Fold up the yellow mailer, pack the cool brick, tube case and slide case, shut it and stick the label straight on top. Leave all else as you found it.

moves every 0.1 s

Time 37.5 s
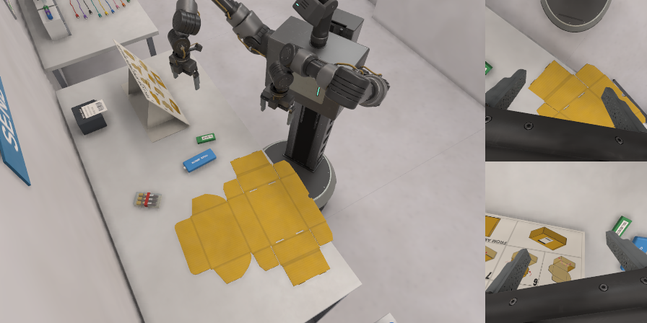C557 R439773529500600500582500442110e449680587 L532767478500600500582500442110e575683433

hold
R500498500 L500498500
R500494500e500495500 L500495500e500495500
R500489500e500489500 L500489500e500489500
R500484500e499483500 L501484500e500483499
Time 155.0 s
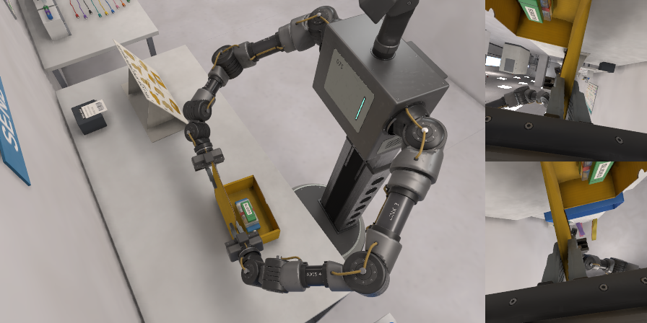C557 R478778404536537415592500539007e485732516 L492778369466538586407500463007e576718311

hold
hold
hold
R507501502496502509500 L507501503496499509500
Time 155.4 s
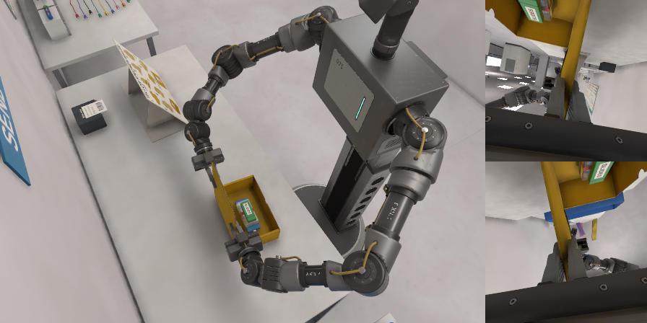C557 R478778404536538415592501539007e485732516 L492778369466538586407499463007e576718311

R514502505493502518500 L514502506493499518500
R519504507491502522500 L519504508491499522500e531504487
R518505507491502522500 L518505508492499522500e528506490
R516507506490501522500 L516507507492499523500e527507492
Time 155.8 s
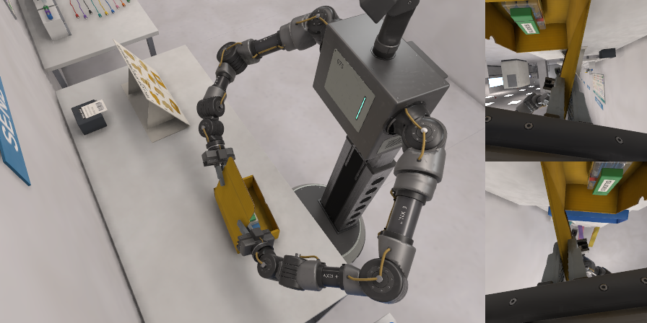C557 R484780406525537411588530537008e489737526 L498780371456537582411470465007e586719307

R515508506490501521500 L516508507492499522500
R515510505490501521500 L516510507493499522500
R515511505490501521500 L515511507493499522500
R514511505490501520500 L514511506493500521500
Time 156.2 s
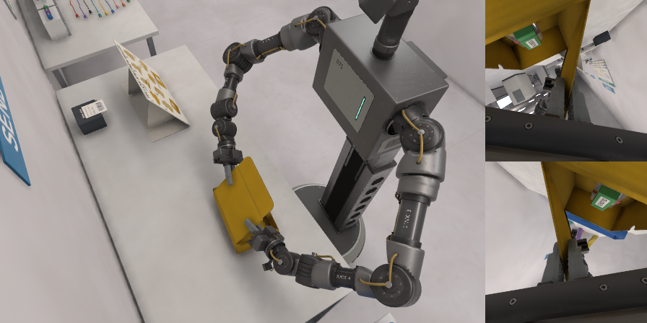C557 R490783409515531406573561532007e495743533 L505783374444531577426440471007e595724305

R513510504491501518540e514514509 L512511505494500519500
R508507502494501511540 L508507503497500512500
R503503501497501504540 L503503502500499505500
R500500500498501500540
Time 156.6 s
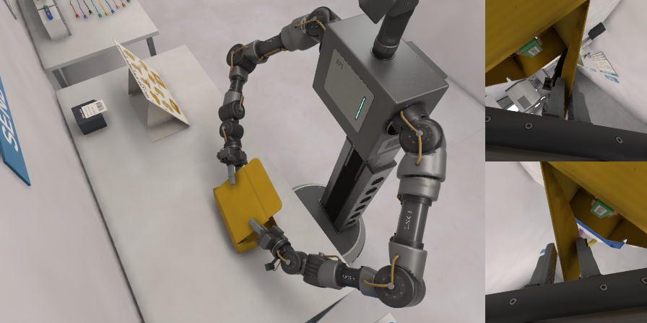C557 R494786410509526404561575526036e499746536 L508786375439527575438426476007e599727306

R500500500499500499527 L500500501
hold
hold
hold
R499499502
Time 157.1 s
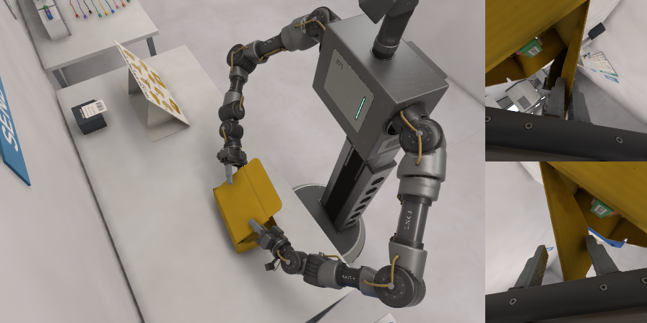C557 R494786410509525404562574525056e499747536 L508786375439527575438426476007e599727306

R494500515
R489500529500500500506
R486498537501500498500
R488493537504501494500
